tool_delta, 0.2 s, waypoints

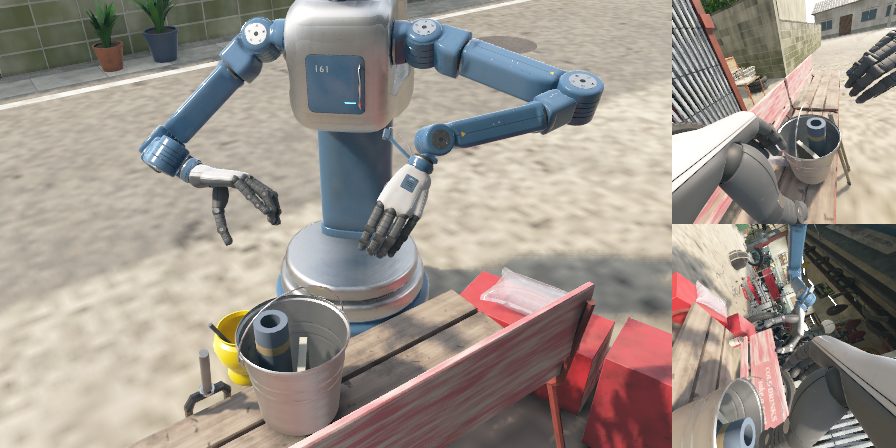R -240 771 1229, 35 76 -54, 93 -36 8, 110, tips 21 1 176, 30 132 178, 6 132 178, -18 133 172, -39 133 153. L 65 803 1235, -40 91 7, 31 6 95, 98, tips 21 -7 177, 30 -126 178, 5 -126 178, -18 -127 173, -39 -129 154. Camera 1591, -2 53 85, 100 4 0

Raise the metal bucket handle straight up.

done
